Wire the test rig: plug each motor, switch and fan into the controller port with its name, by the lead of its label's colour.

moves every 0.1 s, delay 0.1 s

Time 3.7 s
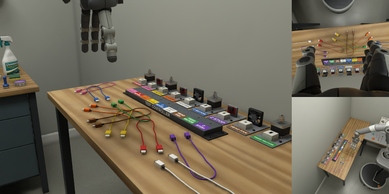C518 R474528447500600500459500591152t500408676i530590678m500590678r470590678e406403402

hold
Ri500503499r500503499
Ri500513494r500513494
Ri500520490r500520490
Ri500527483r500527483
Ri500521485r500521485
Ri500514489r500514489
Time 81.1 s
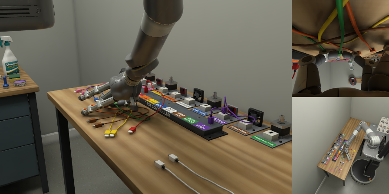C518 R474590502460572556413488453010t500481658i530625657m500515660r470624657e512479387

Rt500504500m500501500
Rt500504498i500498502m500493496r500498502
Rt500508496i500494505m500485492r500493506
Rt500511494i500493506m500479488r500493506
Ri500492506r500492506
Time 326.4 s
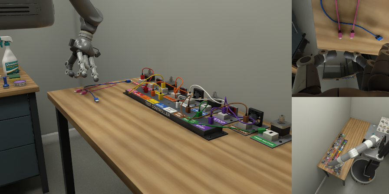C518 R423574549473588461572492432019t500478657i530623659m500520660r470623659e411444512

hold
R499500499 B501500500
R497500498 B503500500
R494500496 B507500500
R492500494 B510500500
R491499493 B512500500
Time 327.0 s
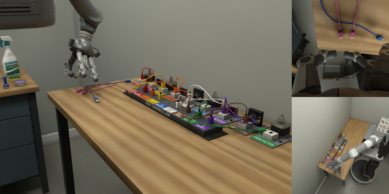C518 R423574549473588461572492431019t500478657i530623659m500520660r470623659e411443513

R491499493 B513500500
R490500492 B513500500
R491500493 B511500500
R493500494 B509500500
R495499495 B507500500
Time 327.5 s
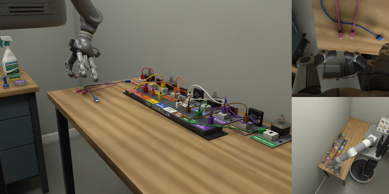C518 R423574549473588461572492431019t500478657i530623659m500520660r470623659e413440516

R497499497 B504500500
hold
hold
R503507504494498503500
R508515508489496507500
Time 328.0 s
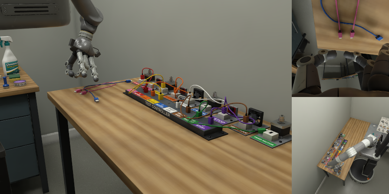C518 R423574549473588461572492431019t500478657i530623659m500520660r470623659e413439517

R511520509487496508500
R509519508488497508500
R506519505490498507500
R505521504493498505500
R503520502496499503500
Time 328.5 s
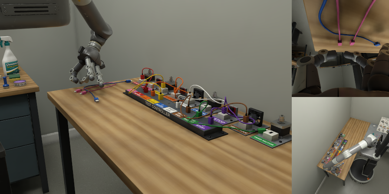C518 R427583553466574442578487439019t500478657i530623659m500520660r470623659e428468521

R501516500
R500510500
R500506500
R500504500
hold
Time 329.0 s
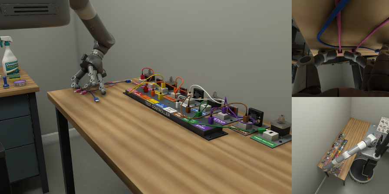C518 R428590553465571439579487440019t500478657i530623659m500520660r470623659e432482520

Rt500499501i500502498
Rt500500501m500499500r500502498
Rt500504501m500495500
hold
Rt500504501m500495500
Rt500503500m500495500
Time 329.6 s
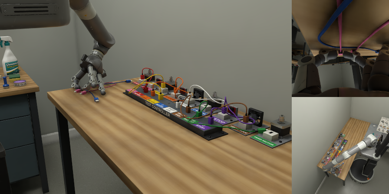C518 R428590553465571439579487440012t500481657i530623659m500516660r470622659e432482520

Rt500503500m500495500
Rt500500501m500499500
Rt500503498i500500499m500493496r500501499
Rt500507495i500497503m500487491r500497502
Rt500510494i500493506m500483489r500494505
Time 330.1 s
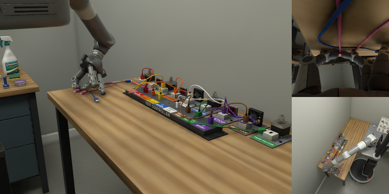C518 R428590553465571439579487440006t500483658i530622660m500512660r470621660e432482520

Rt500510494i500491507r500493506
R500499500t500512494i500490508m500482490r500494504
R500495500r500495503
R499489500t500512493i500492506r500495503
R499483499i500493505r500493504
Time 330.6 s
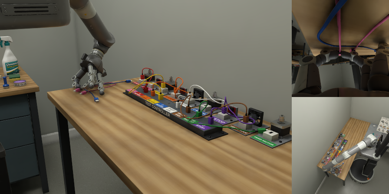C518 R428589553465571439579486440005t500483658i530614666m500512660r470609669e432481520

R500479500t500510494i500495503m500485491r500492505
R500478500t500507496i500496502m500490495r500493504
R500484500t500505497i500496502m500492496r500494503
Ri500495503r500497501
R500499499i500494503r500497501
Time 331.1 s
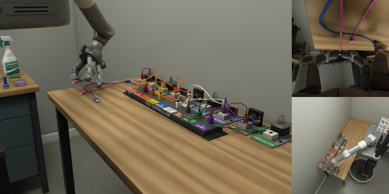C518 R428580553465571439579487440005t500483658i530606671m500512660r470599675e430470521

Rr500497501
Ri500496502r500496501
R501498500501496500500i500496502r500497501
R502495500504490501500
R504492499508482503500
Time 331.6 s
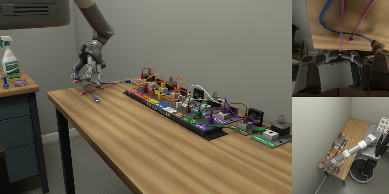C518 R428579553467572438581488443005t500483658i530598675m500512660r470595676e430469521

R508490498512476506500t500506496i500498501m500491495
R511489498514473509500t500507495m500489494
R514489497514471511500t500509495m500487493
R516490497513470513500t500510494i500499500m500486492
R517490497511470515500t500511493m500484490
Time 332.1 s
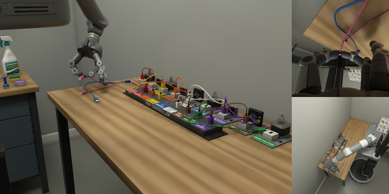C518 R434574552483582445598512488005t500483658i530596676m500512660r470594676e426453520

R518491496509470516500t500512492i500499500m500482489
R519492496508469516500
R520492497506469517500t500513492m500481489
R520492497504469517500
R521493496502469516500
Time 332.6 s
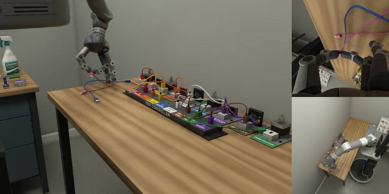C518 R444570551487585449579540546005t500483658i530595676m500512660r470594676e434442518

R522493496501469515500
R522493496500468515500
R523494495499467515500
R523495495498467514500
R524496495498467513500
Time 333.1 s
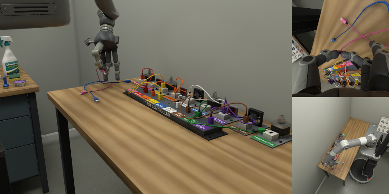C518 R457566549496583444524556580005t500483658i530595676m500512661r470594676e444441517

R523496495498467512500
R524497494498467512500
R523498494499466513500
R523498494499467514500t500513493m500480488
R523499494498468514500
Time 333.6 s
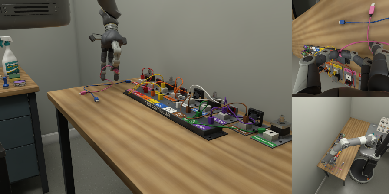C518 R470564546512582444459556572005t500483658i530595676m500512661r470594676e448439516

R523500494498468515500
R522501494497468517500
R521502494495469517500
R520504495493470517500
R519505496491471518500
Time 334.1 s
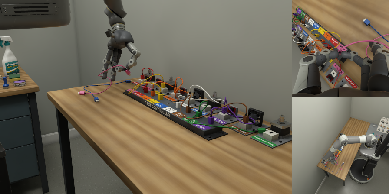C518 R483565543519583447412538528005t500484659i530595676m500512661r470594676e456436513

R518507496489471518500
R518508497488472517500
R515510498487473515500
R513511499487476512500
R510511499488480508500
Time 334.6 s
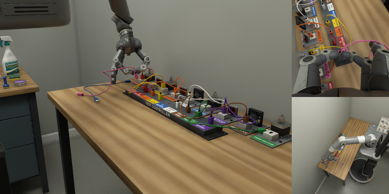C518 R492569542523576440404508473005t500484659i530595676m500512661r470594676e462446514

R508509500491484505500
R505508501494488502500
R503505501497493500500
R501503500499496499500t500512493i500499500m500482489
Rt500508495m500487493r500499501
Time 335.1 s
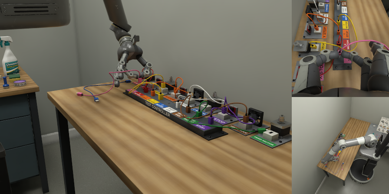C518 R496573542533570437413497451005t500484659i530595676m500512661r470594676e458456516

R500500500500500500500t500507496m500489494
hold
hold
Ri500501500r500500499
hold
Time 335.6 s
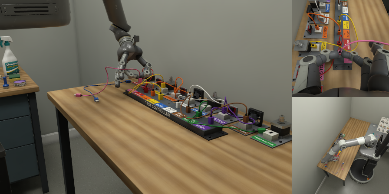C518 R496574542533570437413497451005t500483659i530593676m500512661r470594677e458456516

hold
hold
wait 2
R499505503499501502500
R498510506499502503500
R499512504499502503500
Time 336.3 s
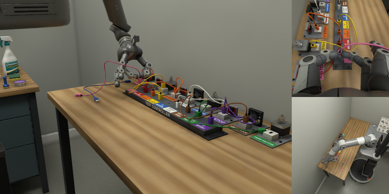C518 R495575543531570436413495452005t500483659i530595676m500512661r470594676e458461517

R499509502
R500505500
R500504500
hold
R500502500
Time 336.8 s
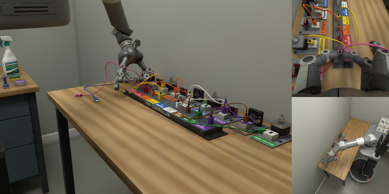C518 R495579544529570435412493453005t500483659i530595676m500512661r470594676e458465517

hold
R500501500
R500501500
R500502499m500488493r500501500
R500502499t500509495m500486492
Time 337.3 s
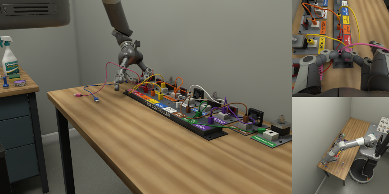C518 R495579544529570435412493453005t500483659i530595676m500512661r470594676e458465517

R500502499t500510494m500484491
R500502499t500511493m500483489
R500503499t500512493m500481488
Rt500513492m500479487
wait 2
R500502498501498498500t500520487i500503499m500470478r500502499
